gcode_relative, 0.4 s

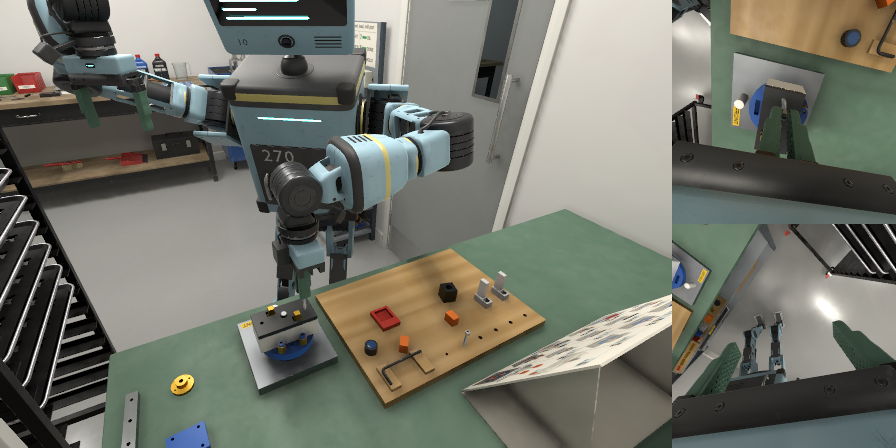R 410 -257 410, 0 0 -100, 0 -100 0, 110. L 535 138 152, 1 0 -100, 80 60 1, 9. Base. Camera 1008 296 603, -83 -16 -53, -19 98 0

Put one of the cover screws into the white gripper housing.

T2 G91 G1 X0.0 Y0.0 Z-1.9 A0.0 B0.0 C0.0 S0.1
